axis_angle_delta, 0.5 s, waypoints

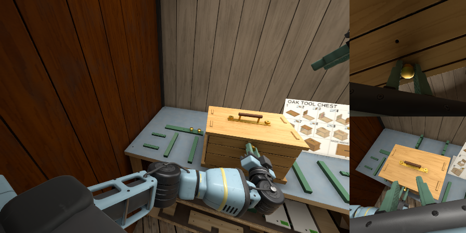R 662 -103 531, 46 51 -72, 75 -67 0, 34. L 657 -17 189, 96 26 1, -23 80 55, 23. Base. Head 30 31. Camera 125 46 599, 74 44 -51, 51 -86 0

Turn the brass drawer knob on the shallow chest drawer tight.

right position: 0.1 0.0 -0.1
left position: 0.0 0.0 0.0; rotation: 1.00 0.09 0.00 1.1; gripper: 4.2
base: 0.0 0.0 0.0
head: -0.1 0.0
